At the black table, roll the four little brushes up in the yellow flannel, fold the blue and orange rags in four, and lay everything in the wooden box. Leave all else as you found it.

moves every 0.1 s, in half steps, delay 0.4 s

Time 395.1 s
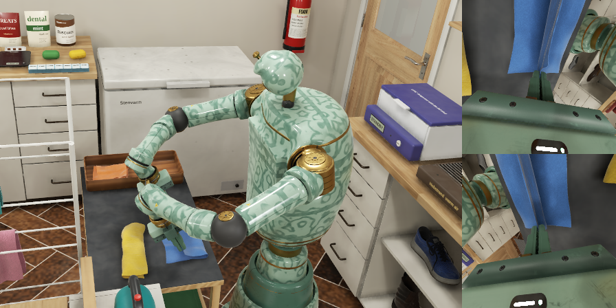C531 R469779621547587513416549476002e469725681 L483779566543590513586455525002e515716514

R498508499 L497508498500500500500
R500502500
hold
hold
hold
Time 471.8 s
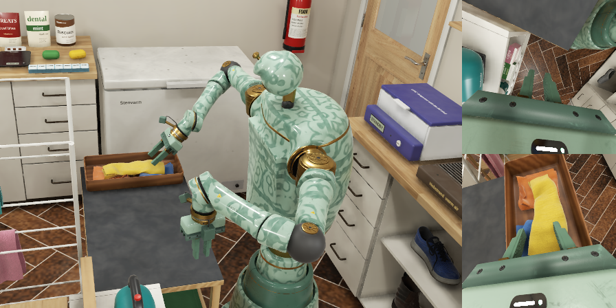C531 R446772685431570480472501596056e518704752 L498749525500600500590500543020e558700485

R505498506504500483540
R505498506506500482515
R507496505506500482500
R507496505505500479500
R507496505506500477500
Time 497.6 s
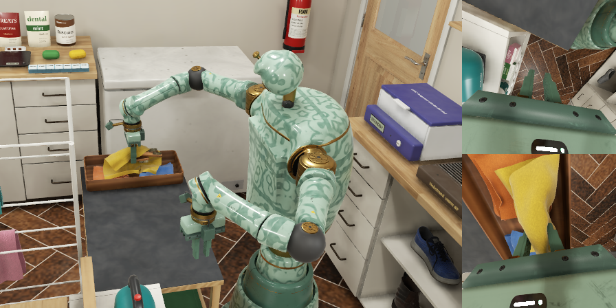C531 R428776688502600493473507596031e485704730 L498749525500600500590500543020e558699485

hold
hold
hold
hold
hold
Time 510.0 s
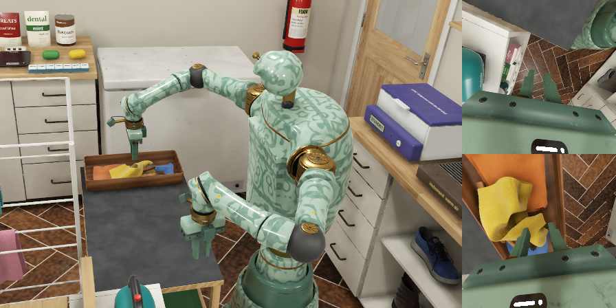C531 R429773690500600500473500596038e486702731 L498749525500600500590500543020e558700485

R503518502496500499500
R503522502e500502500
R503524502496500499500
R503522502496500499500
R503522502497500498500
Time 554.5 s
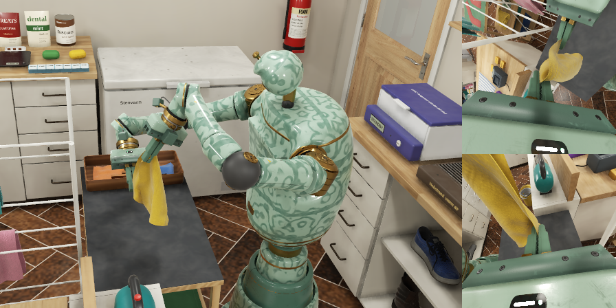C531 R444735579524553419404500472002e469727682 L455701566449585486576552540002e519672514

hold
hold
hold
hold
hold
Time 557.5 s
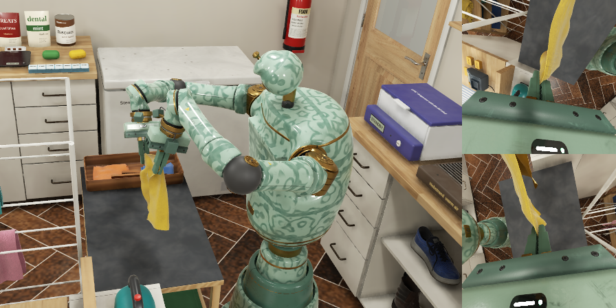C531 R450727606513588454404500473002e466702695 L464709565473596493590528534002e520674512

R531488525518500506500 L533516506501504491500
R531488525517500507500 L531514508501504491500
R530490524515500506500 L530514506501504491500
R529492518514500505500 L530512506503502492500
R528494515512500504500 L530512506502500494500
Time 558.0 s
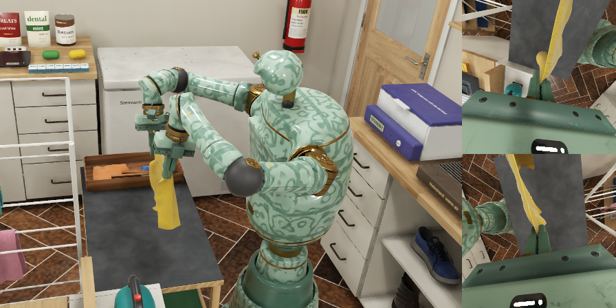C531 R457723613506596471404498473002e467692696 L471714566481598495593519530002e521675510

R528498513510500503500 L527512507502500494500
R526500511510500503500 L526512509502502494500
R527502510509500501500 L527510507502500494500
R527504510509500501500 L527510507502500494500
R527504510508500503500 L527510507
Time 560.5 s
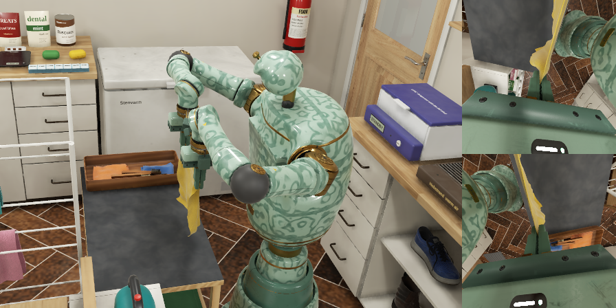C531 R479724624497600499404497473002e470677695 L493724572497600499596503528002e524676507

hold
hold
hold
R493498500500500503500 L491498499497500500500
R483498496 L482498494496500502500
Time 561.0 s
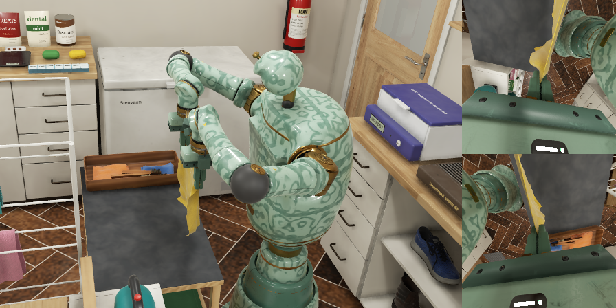C531 R479724624497600499404497473002e470677695 L493724572497600499596503528002e524676507

R475498494501500506500 L474498491495500504500
R471498492500500507500 L473498490494500505500e490506507
R470498491499500509500 L470498491493500507500
R465498490499500509500 L467498488493500507500
R464498492500500507500 L465498487492500504500
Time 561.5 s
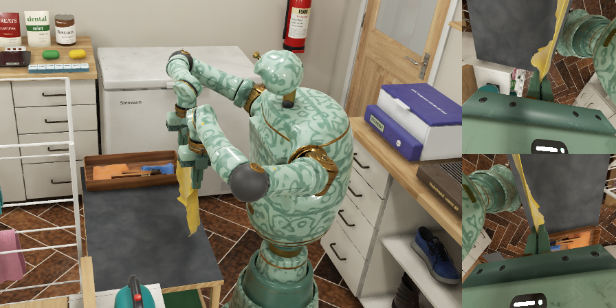C531 R477724623496600499404496473002e470677695 L490724571496600498596505528002e523676507

R463498491500500507500 L463498486492500504500
R461498489499500509500 L462496488493498507500
R461496489499500509500e493512493 L462496488491498509500
R463496491499500509500e495516489 L462498488493500507500
R463498491499500509500e495512489 L462498488493500507500
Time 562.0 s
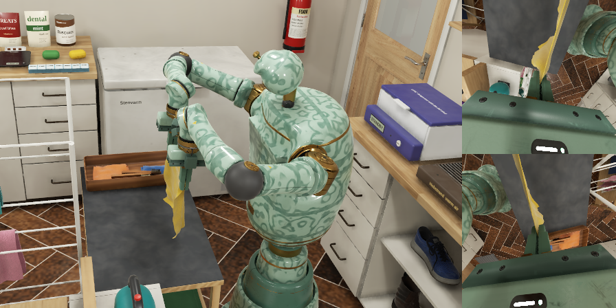C531 R468724621489599499404489472002e469677693 L481724568492599491596511527002e521677510

R464498489499500509500 L464498489493500507500
R465498490500500507500 L467500488494500505500
R467498491500500507500 L467500488494498505500
R467500491500500507500 L468500490494498505500
R465500490497500508500 L467500491494500505500
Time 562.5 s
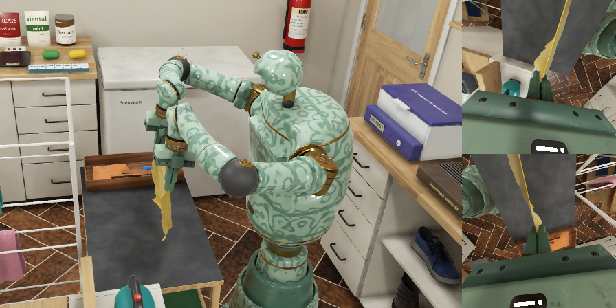C531 R457723618482598498405482473002e468680690 L471723564486598484594518527002e518677513

R465500490497500508500 L465500490495500507500
R465500490500502507500 L464500489495500507500
R464502489500502507500 L465500490495500507500
R464502489500500507500 L465502490494498505500
R464502492499500509500 L465502490494498505500
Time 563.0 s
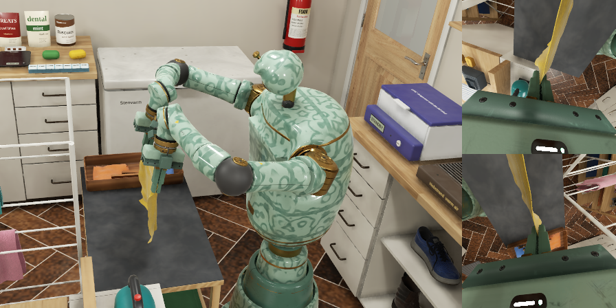C531 R447723615476597497407476473002e467682688 L461724561482596478593524527002e515678516

R464500492499500509500 L465502490495500507500
R467502491498500506500 L467500488495500507500
R468502490498500506500 L468502490495500507500e487520511
R470502491500500507500 L470502491495498507500
R471502492500500507500 L471502492495498507500
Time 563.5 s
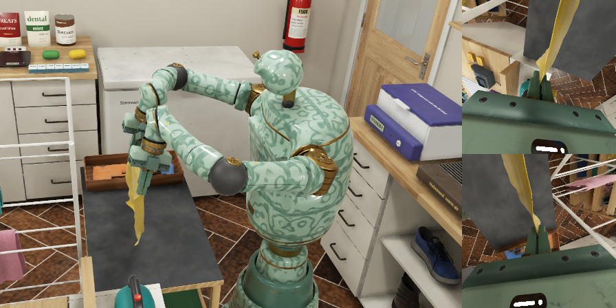C531 R437724613470595497408471474002e466685684 L452724558478594473592529527002e512680519

R474500491 L474500491497500505500
R477500494499500504500 L477500494497500505500
R479500495499500504500 L479500495
R483500496499500504500 L483502496498500503500
R488500496 L488500496
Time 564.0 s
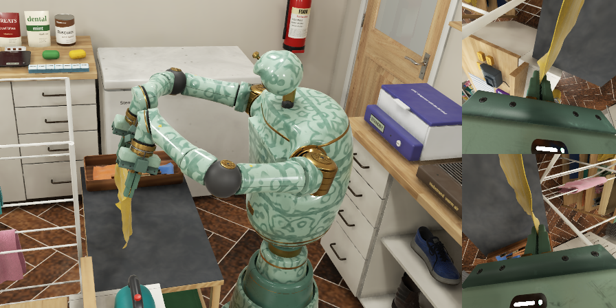C531 R428725610465594497410466474002e465689680 L442725555474591469590535526002e508685523

R495500497 L494500498499500502500
R498498499
hold
hold
hold
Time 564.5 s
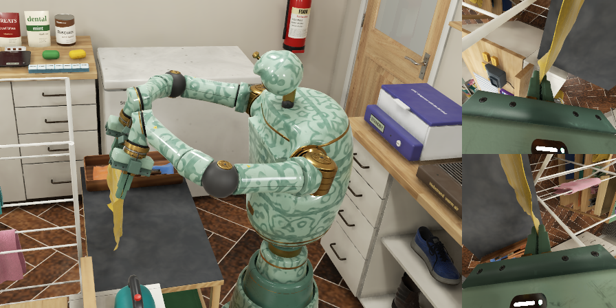C531 R424725609463593496411464474002e465690678 L438725554472590468589537526002e507686524

hold
hold
R503506502 L503504500
R504512501 L504512501
R504518501 L506518502
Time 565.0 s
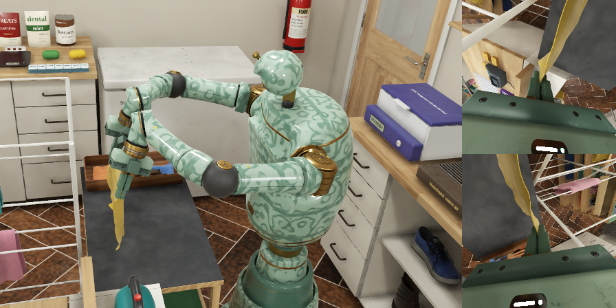C531 R424725609463593496411463474002e465690678 L438726554472590467589537526002e507686525

R504520501 L505520503
R506522502499500502500 L506522502
R509524501 L509524501
R512526504 L512526504
R518528506 L517528504
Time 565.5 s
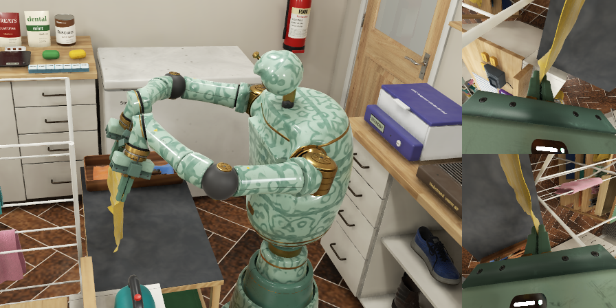C531 R424728609463593497411463474002e465691678 L439728554472590467589537526002e507687524

R524530507499500502500 L524530507500500503500
R531532508 L531532508
R535534510499500502500e500524520 L536534508500500503500
R537534509499500502500e502526521 L537534509500500503500
R537534509498500503500 L538534512500502503500
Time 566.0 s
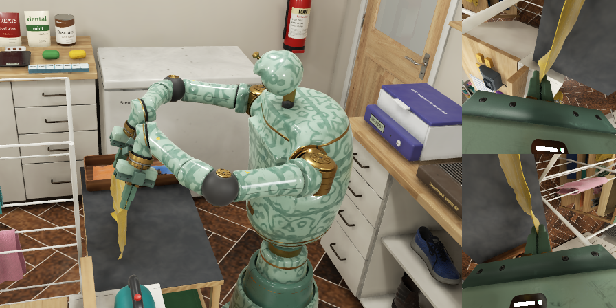C531 R427736610462593496411463474002e464695681 L442736555471590467589538526002e508691522

R536532511 L536532511500502503500
R536534511499500502500 L536534511503500502500
R533534509499500502500 L533534509503500502500
R533532509499500502500 L533532509500502503500
R535530510499500502500 L535530510500502503500
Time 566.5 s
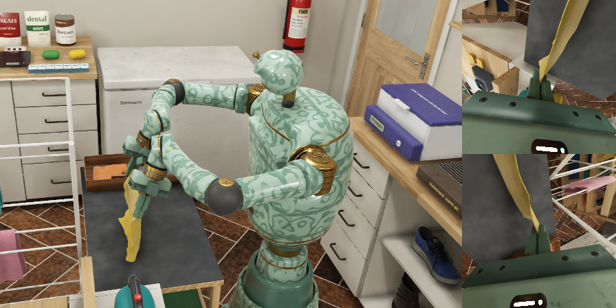C531 R436745612460591495412460475002e465701686 L451745558468589468588540525002e510694517

R535532510499498502500 L535532510
R533532509498498503500 L533532509502500504500
R533532509 L533532509
R535530510499500502500 L533530509502502504500
R532530510499500502500 L533530509
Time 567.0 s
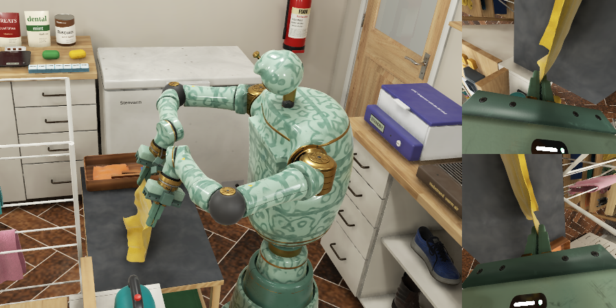C531 R445754615458591494413458475002e465705690 L460754560466589470587542525002e513699514

R532530510498500503500 L533530509500502503500
R533528509 L533530509502502504500
R533530509500500503500 L533528509e507528493
R533528509499500504500 L533528509502500504500
R533530509 L533528509502502504500
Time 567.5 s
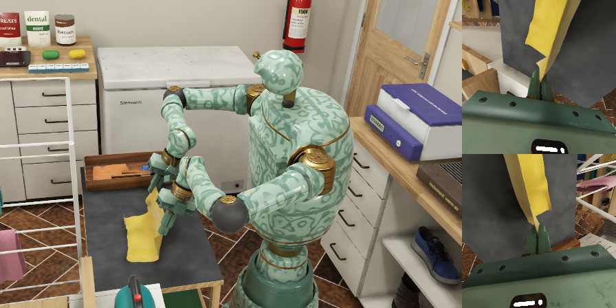C531 R455764618456589492414455476002e467711693 L469764563462588471586545525002e514704512

R533528509498498503500 L535528510504502505500
R533528509 L533528509504502505500
R532526510496500502500 L531526508
R530524509 L529524508503502502500
R526522509499500502500 L527522507503502502500
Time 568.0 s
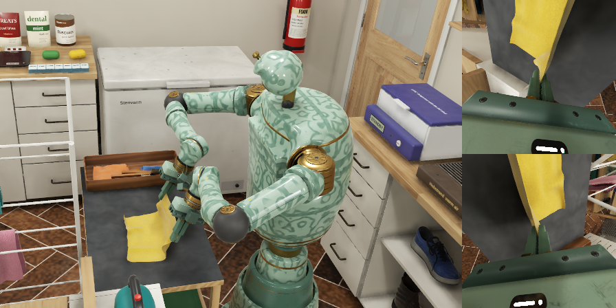C531 R462771620454588491415453476002e468716693 L477771565459587474585547524002e516710511

R524520507 L525520506502502504500
R523516506499498502500 L523518506502502504500
R520516507 L521516505
R520516507499500502500 L519514504502502501500
R518514506 L518514506503502502500
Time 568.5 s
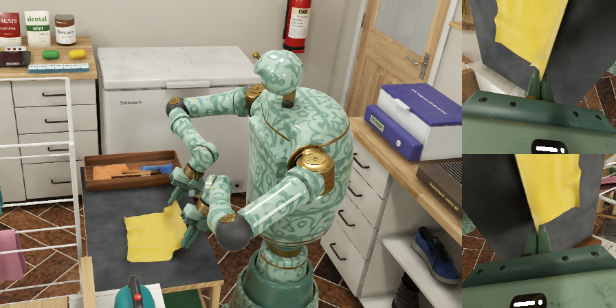C531 R471778622452587489416451476002e469722694 L485778568455586477583550525002e518717510

R517512504499500502500 L519514504
R515512506 L518512503502502501500
R514512505 L515510503502502501500
R512510504 L513510502502502501500
R511508505 L510508503
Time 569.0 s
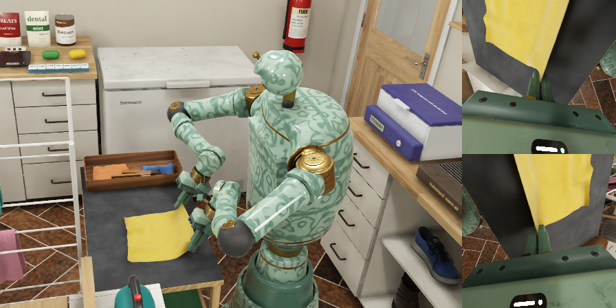C531 R475782623451586488417450476002e470726694 L490782569453586479583551524002e519720510

R508504506499500502500 L509506501502500501500
R503502502
hold
R499500502
hold
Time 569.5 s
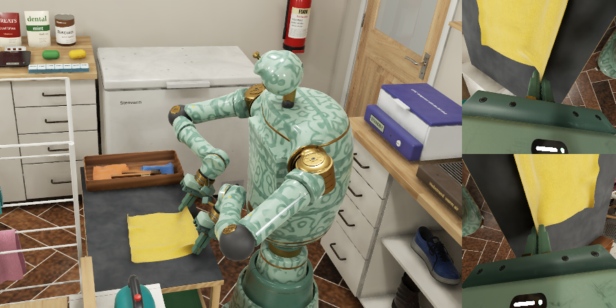C531 R479785624451586488417449476002e472729694 L493785570452586481583551524002e521723510

hold
R499498502500500500522
hold
R500496503
R502494501
R504494501
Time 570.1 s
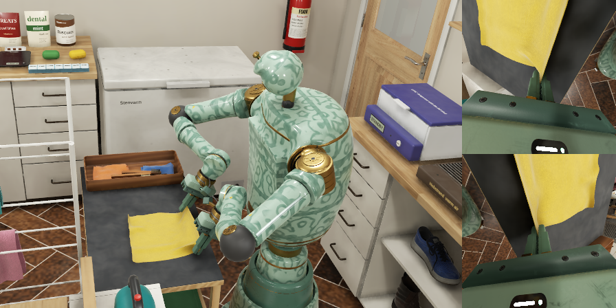C531 R479785624450586487417449476002e472729694 L494785570452586481582551524002e521724510

R508492503501500498500
R513486506501500496500
R513482509499498494500
R512480511499498494500
R512480511501500496500
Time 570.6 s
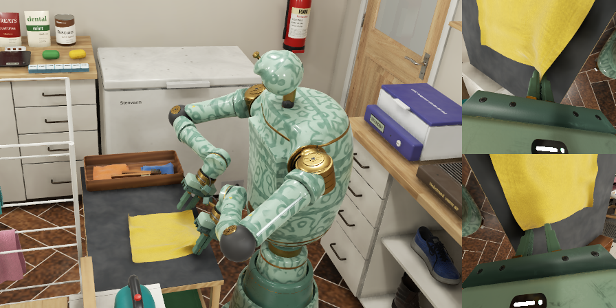C531 R480785625451586487417449476024e472729694 L494785570452586481582551524002e521724510

R505476511502502494500
R496470512500504493500
R490464517498510489500
R485460521495516487500
R481456526494522484500
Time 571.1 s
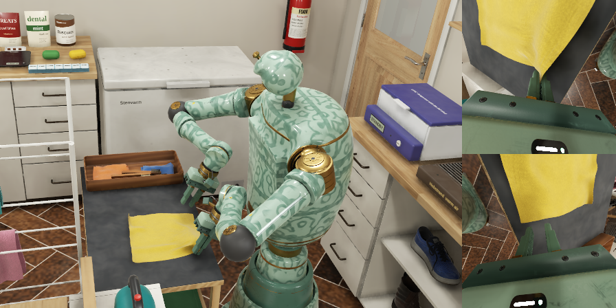C531 R483780627455588487415453476024e471726696 L493785570452586481582551524002e521724510

R476454530494526484500
R471454534494530484500
R470456535494532484500
R469460537494532484500
R469468537493532485500
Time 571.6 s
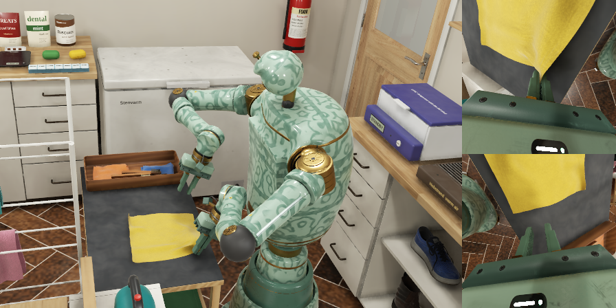C531 R479769633464593489408463490024e471717704 L493785570452586481582551524002e521724510

R467478536495532487500
R467486536496532488500
R464492536496532488500
R461494538495532489500
R458494541497534490500
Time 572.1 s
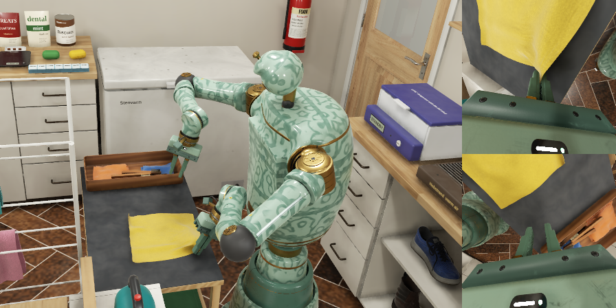C531 R471759642475597492405477520024e475706717 L493785570452586481582551524002e521724510

R455494542497536490500
R453496542497536490500
R451496544499536492500
R451496544499536492500
R452496540499534492500
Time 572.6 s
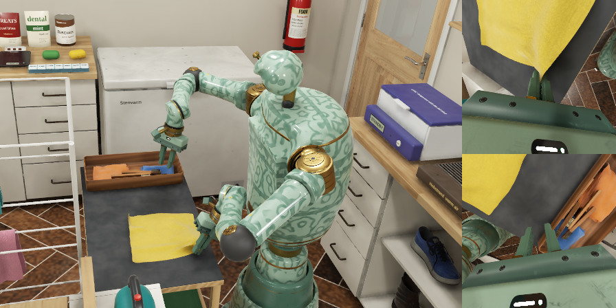C531 R460757653484599495414489549024e481704726 L494785570452586481582551524002e521724510

R454496536500534493500
R458498534500532493500
R462500529501528496500
R465500524501524496500
R468508521501522496500
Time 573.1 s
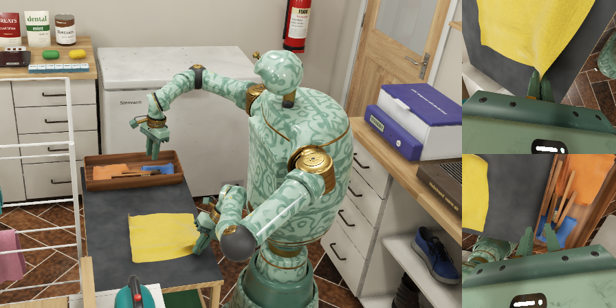C531 R447756664492600497434497575024e484702730 L494785570452586481582551524002e521724510

R471516521501522496500
R472526519502520497500
R474532516501520498500
R476536513500518497500
R478534514501516498500
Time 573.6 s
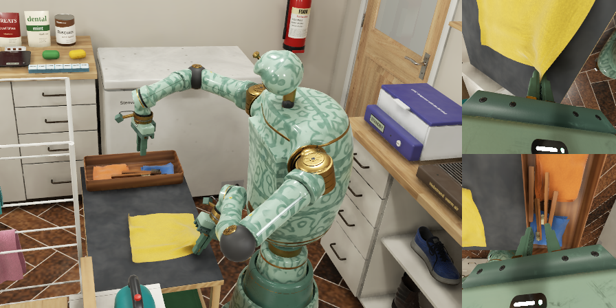C531 R437757671497600498454500589024e484702729 L493785570452586481582551524002e521724510

R483530510501512498500
R487522508500508500500
R492512504500506500500
hold
hold
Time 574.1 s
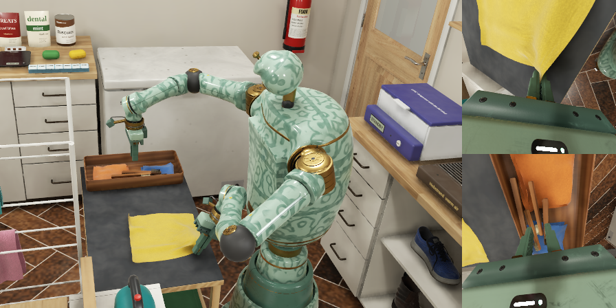C531 R431766675500600500470500595024e482705726 L493785570452586481582551524002e521724510

hold
R498504503500502500494
R494510505500504500500
R489516505500508500500
R489518505500508500500
R489518505500508500500
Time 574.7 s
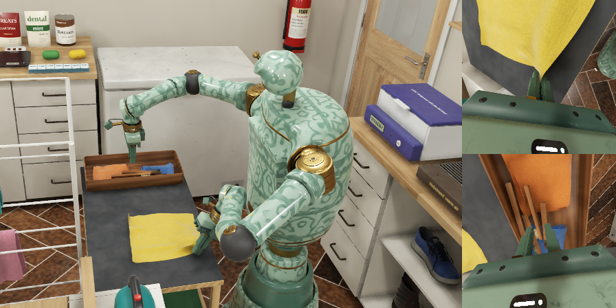C531 R429768676500600500473500596024e481706725 L493785570452586481582551524002e521724510

R491518506500508500500
R491518506500506500500
R492520504499506502500
R493520503
R494518501502504501500
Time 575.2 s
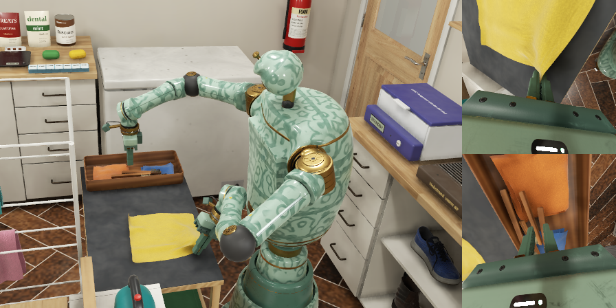C531 R426772677500600500479501598018e480708724 L493785570452586481582551524002e521724510

R494514501
R497512500500502500500
R499506502
hold
hold
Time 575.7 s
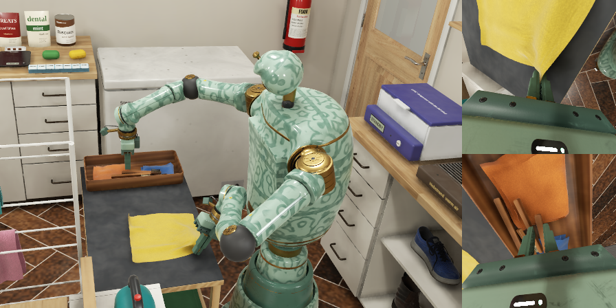C531 R424778678500600500484500599018e479710723 L493785570452586481582551524002e521724510

hold
R500504500
R500508500
R502512501
R502512501
R500514500
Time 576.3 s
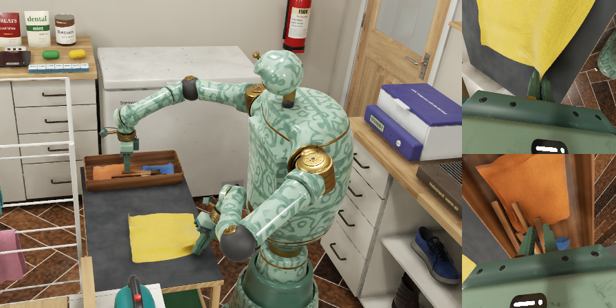C531 R423779678500600500485500599018e479711722 L493785570452586481582551524002e521724510

R500514500
R500512500
R500506500
R500502500
hold
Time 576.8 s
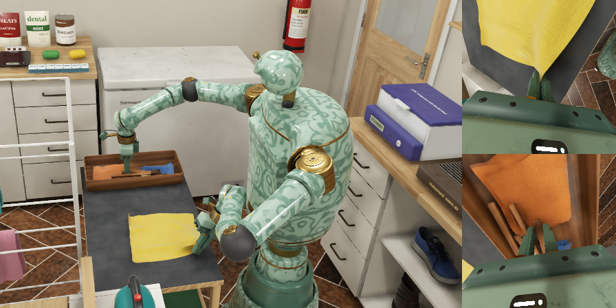C531 R423783678500600500485500599018e479713722 L493785570452586481582551524002e521724510

hold
R502500501500500500482
hold
hold
R501498498
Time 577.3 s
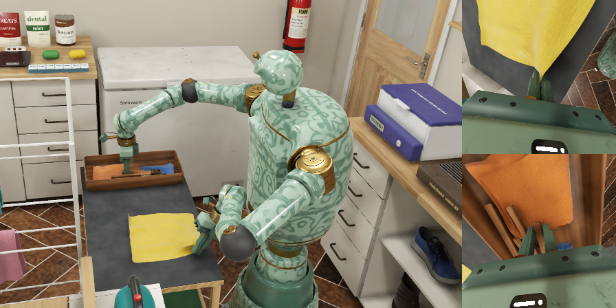C531 R423785678500600500485500599018e479714721 L493785570452586481582551524002e521724510

hold
hold
hold
hold
hold
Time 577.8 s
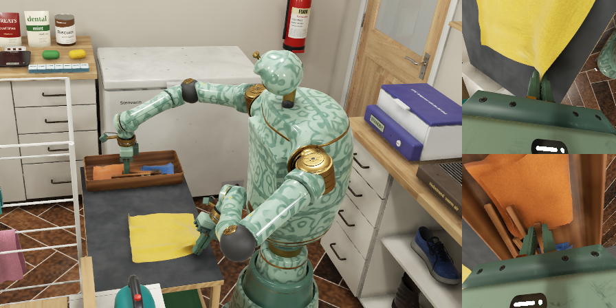C531 R423785679500600500485500599014e479714721 L493785570452586481582551524002e521724510

hold
R502492501
R502484501
R500478500
R499474502
R500472503
R502472501
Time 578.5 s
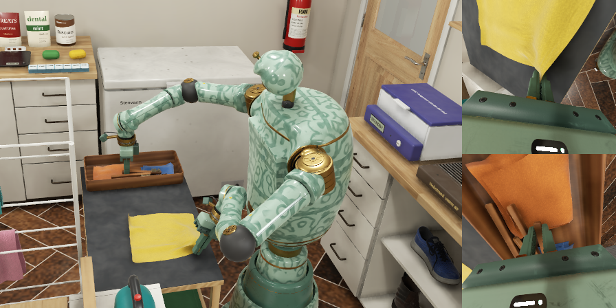C531 R423784678500600500485500599014e479713721 L493785570452586481582551524002e521724510

R500472500
R500476500
R501480498
R500484500
R500490500
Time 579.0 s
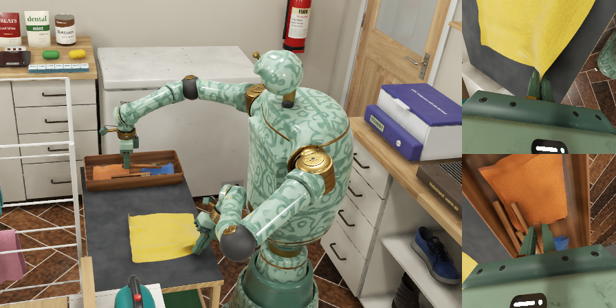C531 R423776679500600500485500599014e479710723 L493785570452586481582551524002e521724510

hold
hold
hold
R503488500500498500500 L500500500500500500520
R505474496500496500500 L502498501
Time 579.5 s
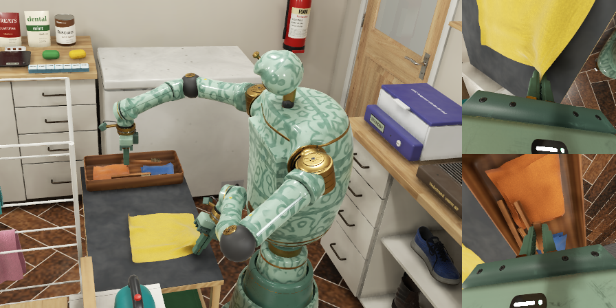C531 R423773679500600500485500599014e479709723 L493785570452586481582551524002e521724510

R508464496500494500500
R508462496500492500500 L503496500
R508466496500490500500 L504494501501500498500
R507472493500490500500 L507492500503502495500
R512482486500486500500 L508488499507502493500
R516490482500484500500 L510482497509502491500
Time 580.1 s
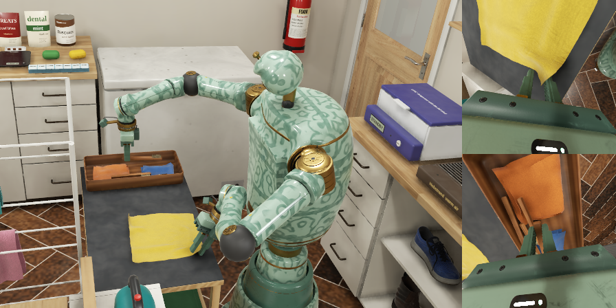C531 R424767678500600499481500598014e480707723 L494785570452586481583551524022e521724510

R520492472501480498500 L511480495508502489500
R523492465501476498500 L509480494506502487500
R527494458500472500500 L504480491505502486500
R531496453498470499500 L503480490505500486500
R534496448498468499500 L500478486505500486500
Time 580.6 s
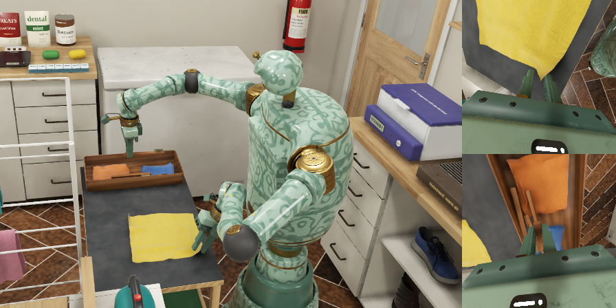C531 R427762675500600499469500595014e480705724 L495782570457589487586545525022e523721507

R535496444500468500500 L500478483505500486500
R536496442500468500500 L498476479504500483500
R536496442500468500500 L499476474504500483500
R535496444498466499500 L497476473504500483500
R535498444498468499500 L500478473504500483500
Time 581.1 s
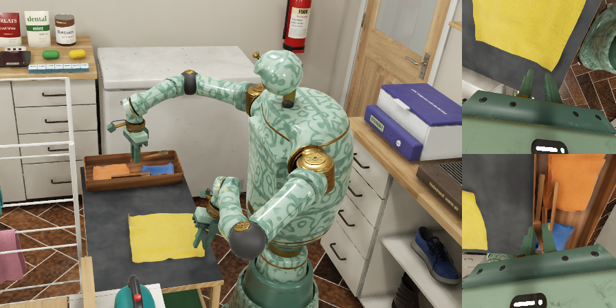C531 R435761662500600499444501583014e478705721 L496776567469595492591532526022e526715502

R535500444500468500500 L497478473503500485500
R537502445500468500500 L497480473504500488500
R538506443500466500500 L497482473504500488500
R539508442500464500500 L499484474503500490500
R540510440500464500500 L499486474501500491500
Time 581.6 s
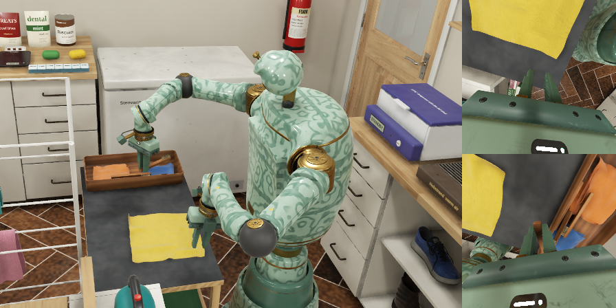C531 R444760647500600499422501563014e473705714 L496770560484599496595517527022e532708496

R541512439500464500500 L499486474501500491500
R541514439500464500500 L499488474502500494500
R541516439500466500500 L499490474502500494500
R540516440501468498500 L500490476502500494500
R538516443500470500500 L498490479501500496500
